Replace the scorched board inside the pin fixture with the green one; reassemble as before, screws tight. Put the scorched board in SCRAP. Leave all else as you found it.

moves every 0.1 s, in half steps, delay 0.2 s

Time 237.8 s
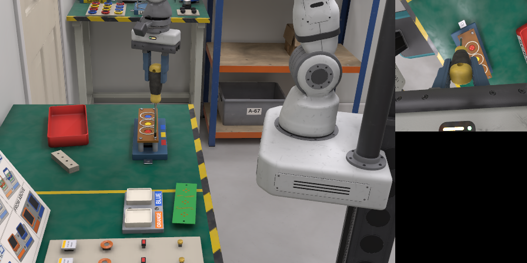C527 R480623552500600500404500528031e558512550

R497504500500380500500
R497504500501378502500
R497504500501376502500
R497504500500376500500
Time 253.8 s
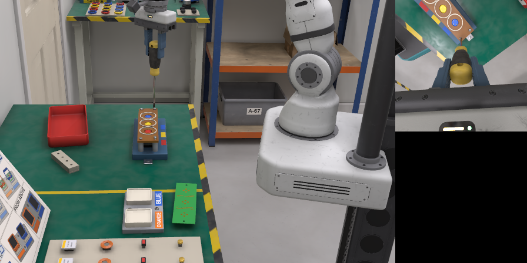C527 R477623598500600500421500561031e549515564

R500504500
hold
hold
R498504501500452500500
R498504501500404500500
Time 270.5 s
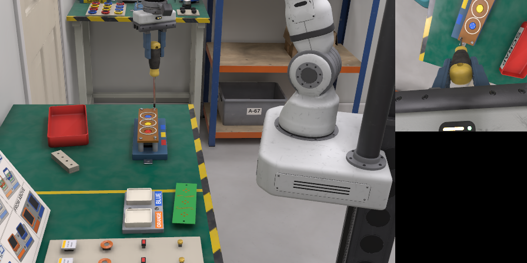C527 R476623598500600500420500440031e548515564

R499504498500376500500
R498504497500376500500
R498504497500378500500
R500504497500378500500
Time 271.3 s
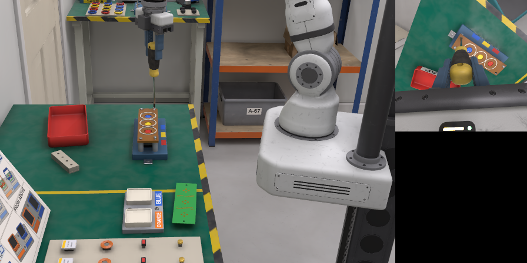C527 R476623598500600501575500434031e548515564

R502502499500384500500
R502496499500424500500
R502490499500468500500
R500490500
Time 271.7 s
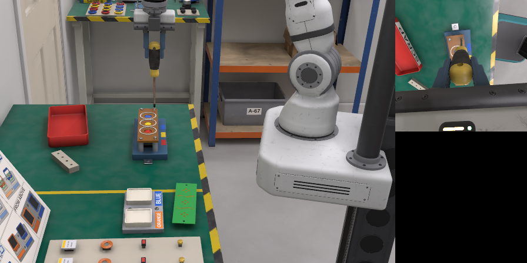C527 R476623597500600500599500512031e549515563

hold
hold
hold
R502496499
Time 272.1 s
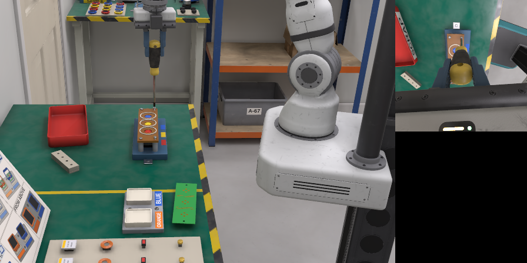C527 R476622597500600500598500518031e549515563

R500494500500504500500
R498486501500524500500
R496482501500550500500
R494486499498580501500
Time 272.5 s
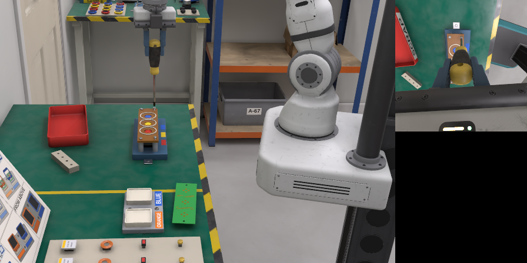C527 R476621597500600500599500515031e550515563

R492494499498602501500
R490498500500614500500
R490498500499616498500
R490498500498616501500
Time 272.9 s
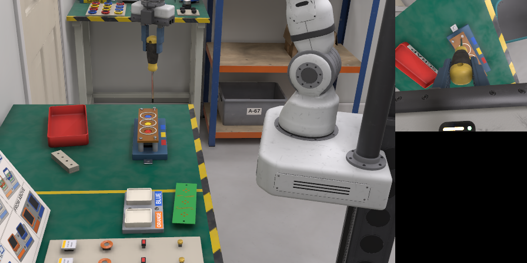C527 R475619597500600500589500454031e550515563

R491500502498614501500
R493500500500614500500
R492500499500616500500
R490498500498616501500
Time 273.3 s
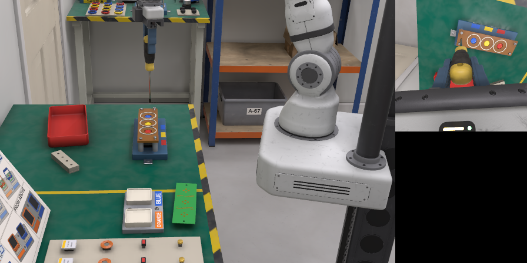C527 R473619598500600500524500403031e548515563

R490498500498616501500
R491500502498616501500
R492500499500616500500
R492500499500616500500
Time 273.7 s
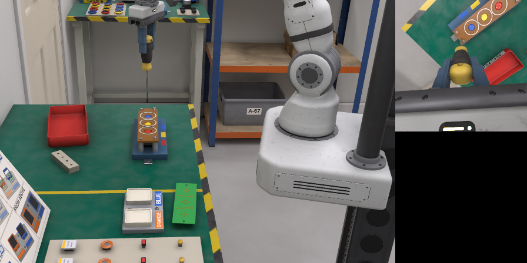C527 R471619598500600500443500418031e547516564

R490500500498616501500
R491500502498616501500
R491502502498614501500
R494510499500608500500
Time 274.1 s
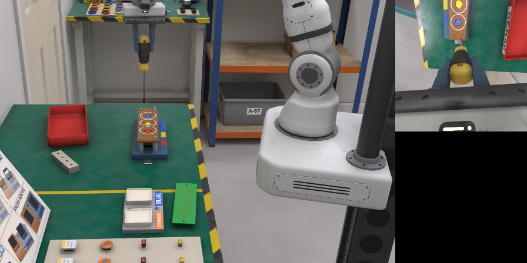C527 R469619598500600500401500489031e545516564

R497516500500596500500
R500512500500558500500
R501504502500522500500
hold
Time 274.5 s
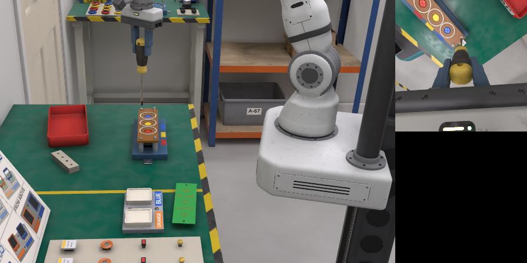C527 R468621598500600500419500559031e543517565

R500500500
hold
R500506500
R500512500
R499514498
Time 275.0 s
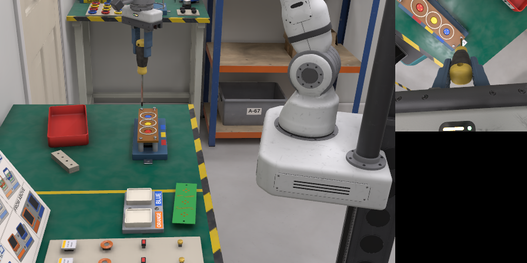C527 R468622598500600500421500562031e543517565

R499510498
R500506500500494500500
R500506500500486500500
R500506500500474500500
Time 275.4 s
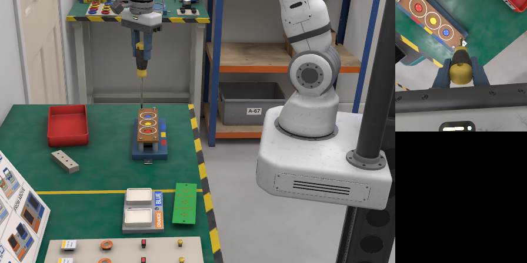C527 R467624598500600500421500562031e542518565

R500506500500462500500
R500506500500446500500
R498506501500428500500
R498506501500408500500
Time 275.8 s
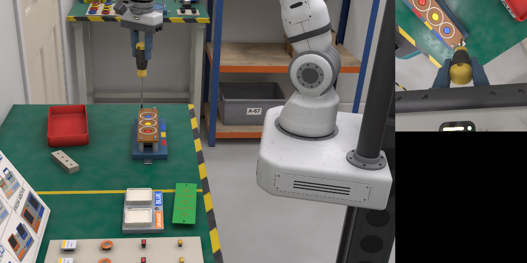C527 R467624598500600501412500547031e542518565

R498506501500394500500
R497506500500386500500
R499504498500384500500
R499504498500384500500
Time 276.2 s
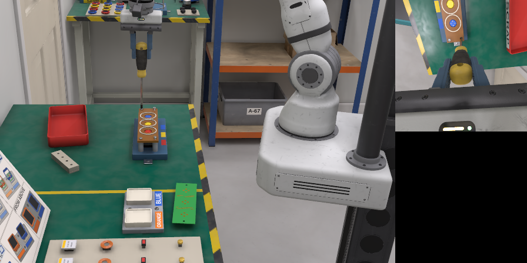C527 R467624598500600500401500485031e542518565

R499504498500384500500
R499504498500384500500
R498504497500384500500
R498504497500384500500
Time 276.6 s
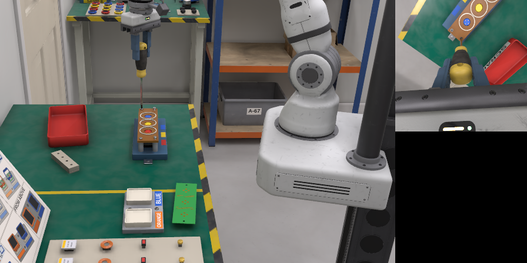C527 R467624598500600500446500416031e541518565

R500504497500382500500
R500504497500382500500
R500504497500384500500
R500504497502384499500
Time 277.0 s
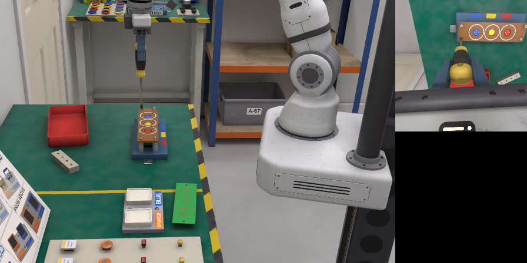C527 R467624597500600500527500404031e541518565

R500504497500384500500
R502504499500384500500
R502504499500384500500
R502504499500384500500
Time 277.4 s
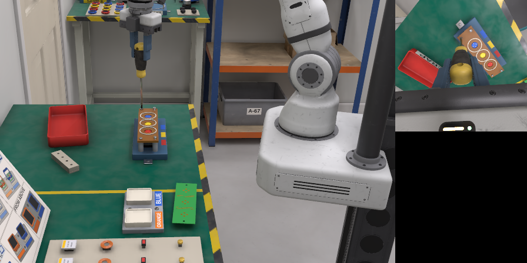C527 R467624597500600500590500457031e541518565

R502504499500384500500
R503504500500384500500
R503504500500392500500
R502496499500430500500
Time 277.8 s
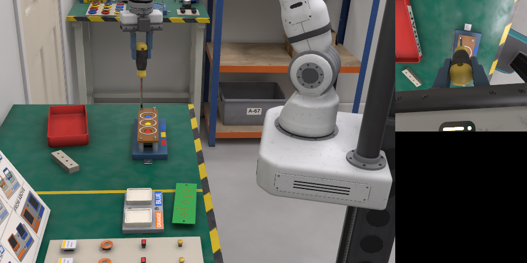C527 R467624597500600500592500539031e542518565

R502490499500480500500
R499488498500542500500
R500492500500592500500
R497498500500612500500
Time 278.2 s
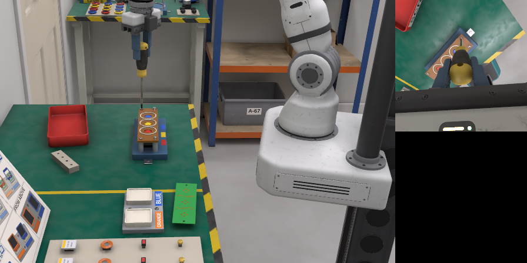C527 R467623597500600500562500579031e543517565

R497500500498616501500
R497500500498616501500
R498498501500616500500
R498498501499616498500
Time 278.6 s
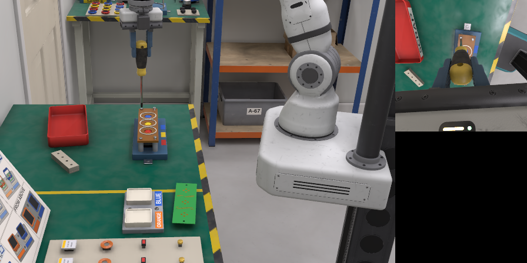C527 R467622597500600500599500516031e542517565

R500500500498616501500
R501500502498618501500
R501498502500618500500
R500498503500616500500
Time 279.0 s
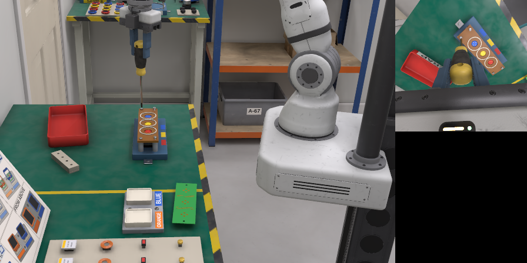C527 R467622597500600500577500436031e542518565

R498500501500616500500
R501500502498616501500
R501500502498616501500
R501500502498618501500
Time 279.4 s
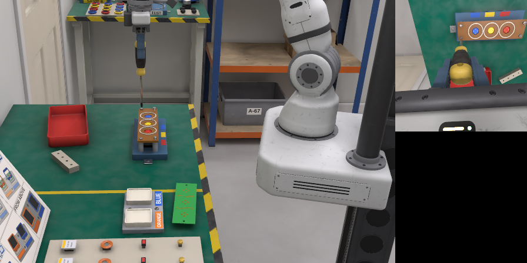C527 R467622597500600500501500400031e542518565

R501500502498618501500
R503500500500616500500
R503498500500616500500
R502498499498616501500
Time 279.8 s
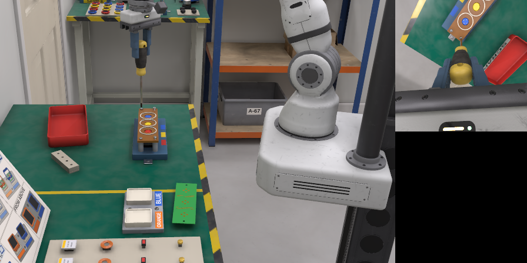C527 R467623598500600500425500434031e542518565

R503500500498616501500
R503502500498618501500
R502504499500610500500
R500508500500568500500
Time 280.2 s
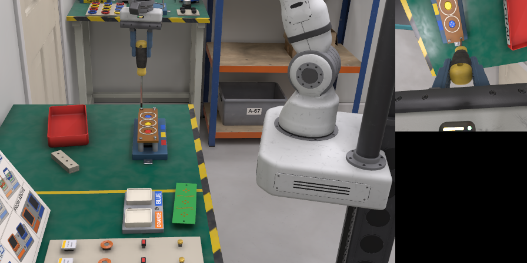C527 R467623598500600500401500514031e543517565

R500512500500526500500
hold
hold
hold
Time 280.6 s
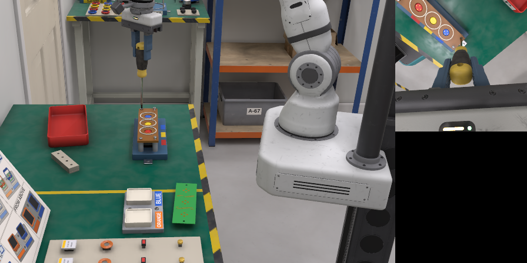C527 R467624598500600500421500562031e542518565

R500506500500450500500
R498506501500404500500
R497506500500384500500
R497506500502382499500
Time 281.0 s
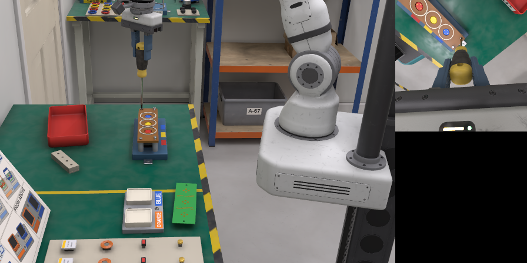C527 R468624598500600500414500551031e542518565

R499506498500380500500
R499506498500380500500
R499506498500380500500
R498506497500382500500
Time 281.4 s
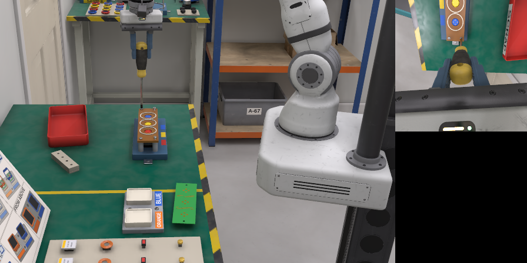C527 R467624598500600500405500470031e542518565

R498506497500382500500
R499506498500380500500
R500506497500380500500
R500506497500382500500
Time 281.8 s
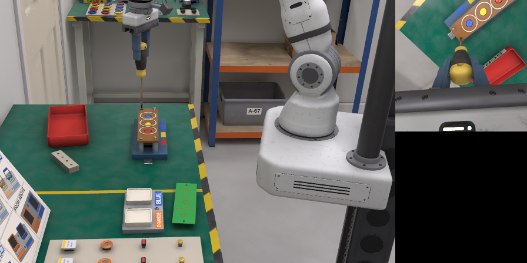C527 R467624598500600500460500408031e541518565

R500506497502382499500
R500506497500380497500
R502506499499380498500
R502506499499380498500
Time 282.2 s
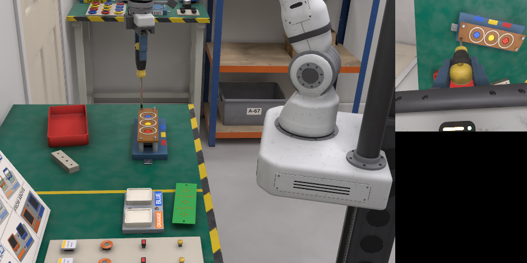C527 R467624597500600500544501410031e542518565

R503506498502380499500
R503506498502382499500
R503504500500382500500
R503504500499380498500
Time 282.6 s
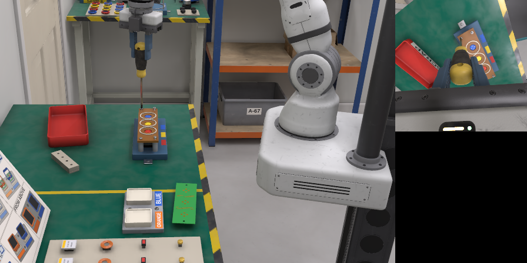C527 R467624597500600500597500475031e542518565

R503504500502380499500
R502504499502388499500
R503498500502428499500
R500490500500480500500
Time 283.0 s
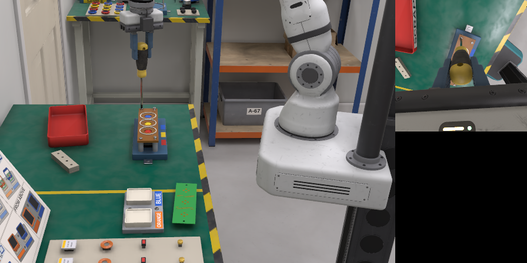C527 R467624597500600500582500557031e542518565

R500488500500542500500
R500492500500590500500
R499498498499612498500
R499500498498616501500
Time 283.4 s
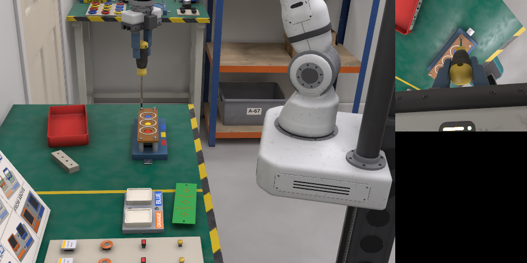C527 R468622597500600500571500570031e543517565

R497500500498616501500
R498498501500616500500
R498500501500616500500
R500500500500616500500
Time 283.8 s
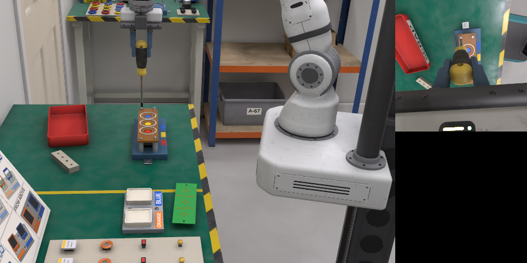C527 R467622597500600500600500494031e543517565

R500498500498618501500
R498498501498618501500
R498500501498616501500
R500500500499616498500
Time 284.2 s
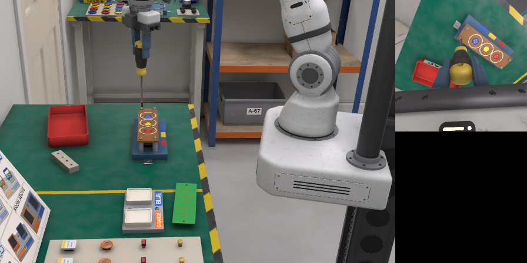C527 R467622597500600500561500421031e542518565

R501500502499616498500
R500500503500616500500
R501500502498618501500
R501498502498618501500
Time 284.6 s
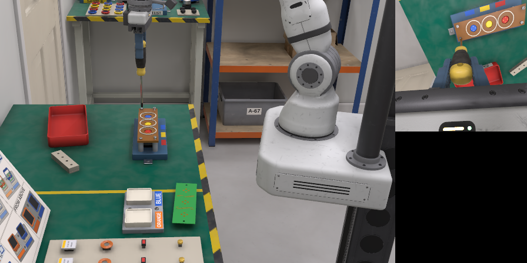C527 R467622597500600500480500402031e542518565

R501498502500616500500
R501500502500616500500
R503500500500616500500
R503500500498616501500
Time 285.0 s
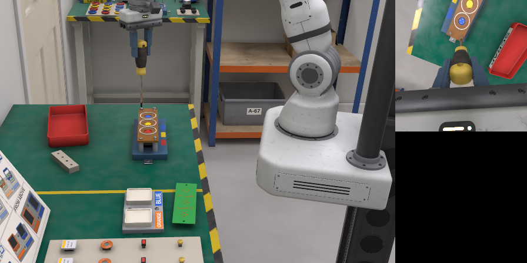C527 R467622598500600500413500452031e542518565

R502500499498618501500
R502504499500610500500
R502508499500568500500
R500512500500526500500
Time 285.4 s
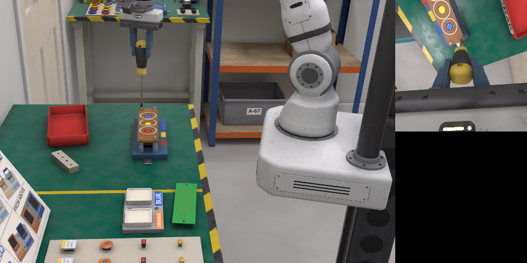C527 R467623598500600500406500535031e542518565

hold
R500506500
hold
hold
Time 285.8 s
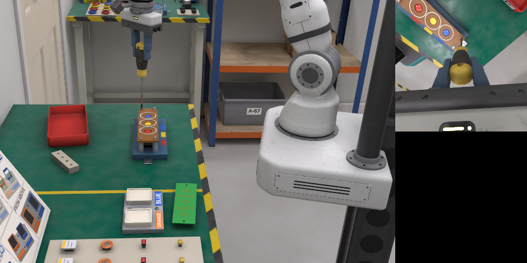C527 R467624598500600500422500562031e542518565

R500506500500452500500
R500506500500404500500
R497506500500382500500
R497506500500380500500
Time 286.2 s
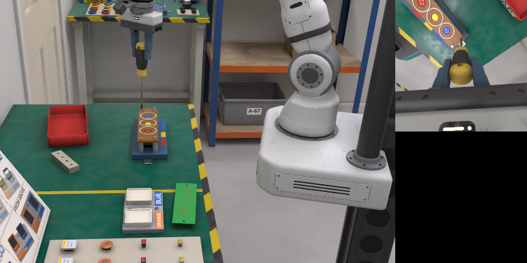C527 R467624598500600500410500543031e542518565

R499506498500380500500
R499506498500382500500
R499504498500382500500
R499504498500380500500
